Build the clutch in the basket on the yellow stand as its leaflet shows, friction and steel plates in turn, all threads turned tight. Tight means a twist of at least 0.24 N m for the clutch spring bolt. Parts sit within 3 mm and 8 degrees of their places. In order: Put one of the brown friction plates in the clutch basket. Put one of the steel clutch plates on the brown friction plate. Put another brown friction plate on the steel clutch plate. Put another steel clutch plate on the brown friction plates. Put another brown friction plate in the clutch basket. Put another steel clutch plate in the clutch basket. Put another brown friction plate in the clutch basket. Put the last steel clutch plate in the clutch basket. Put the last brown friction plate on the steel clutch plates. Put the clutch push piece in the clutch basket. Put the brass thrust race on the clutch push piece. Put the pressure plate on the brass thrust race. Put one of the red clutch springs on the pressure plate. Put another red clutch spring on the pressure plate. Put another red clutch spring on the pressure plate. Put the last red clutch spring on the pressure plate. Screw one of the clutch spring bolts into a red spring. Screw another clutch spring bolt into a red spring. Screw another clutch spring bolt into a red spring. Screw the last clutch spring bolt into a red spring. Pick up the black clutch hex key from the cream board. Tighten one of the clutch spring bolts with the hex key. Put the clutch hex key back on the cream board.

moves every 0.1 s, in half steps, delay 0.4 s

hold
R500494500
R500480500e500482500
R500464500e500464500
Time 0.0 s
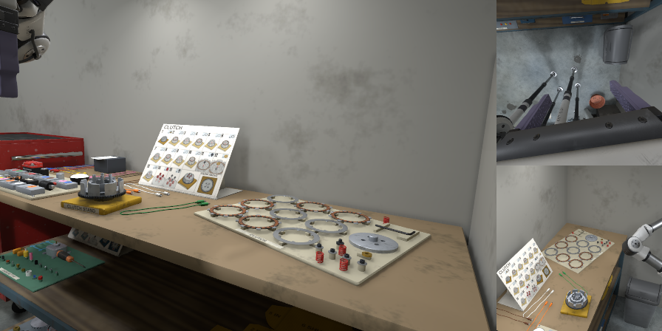C509 R415499350501600500594499465110e374464427

R500458500e500456500
R500462500e500458500
R500472500e501468502
hold
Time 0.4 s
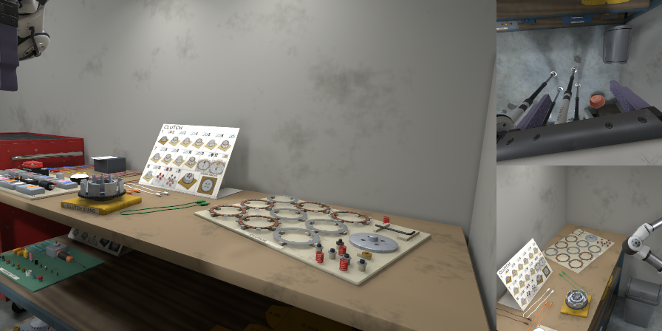C509 R415497350501600500594499465110e374462427

R500498500
hold
hold
hold
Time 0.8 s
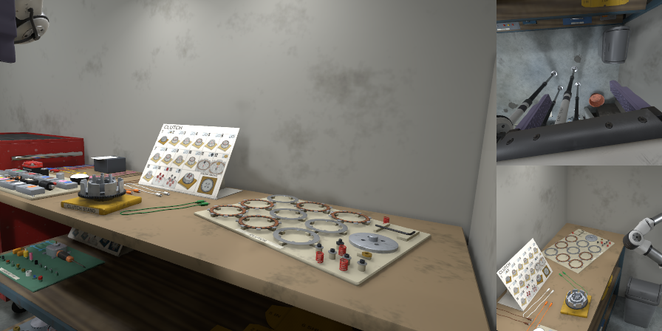C509 R415489350501600500594499465110e375454427

B501500500
B506497499
B514492498
B524486497
B533481495
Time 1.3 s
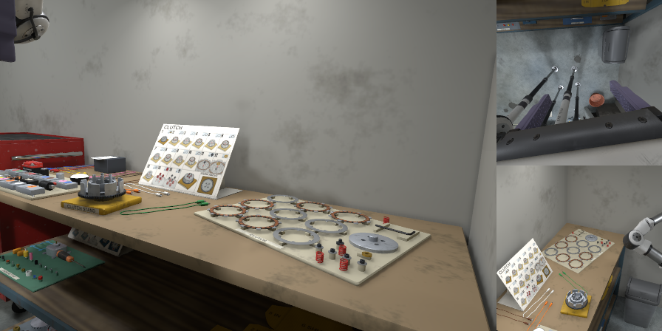C509 R415489350501600500594499465110e375453427

B541477494
B547473493
B552470493
B555468492
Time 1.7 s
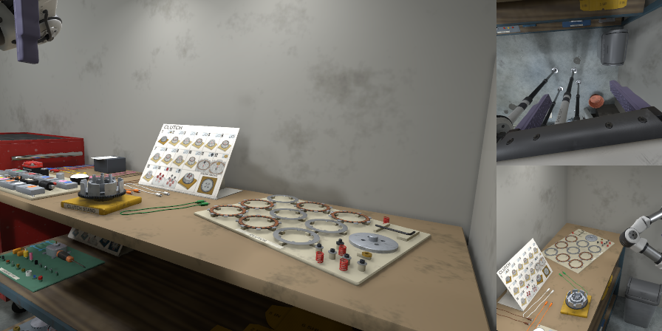C509 R421489354501600500593499464110e380453431

B557467492
B558467492
B557467492
B554469492
